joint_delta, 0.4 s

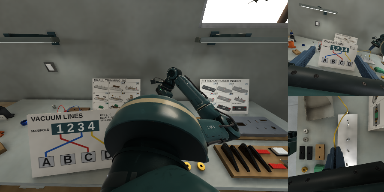R joints -63 25 98 115 98 -107 121, 58 -552 223, 38 16 -91, 39 -92 0, 3. L joints 25 25 7 132 -83 76 -22, 382 111 400, 28 -96 -7, -96 -28 -3, 110. Torso joints 473. Base. Head -79 32. Camera 45 -88 574, 16 -84 -52, -98 -18 0

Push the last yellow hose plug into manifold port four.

R478621497356498478389497 B500500500
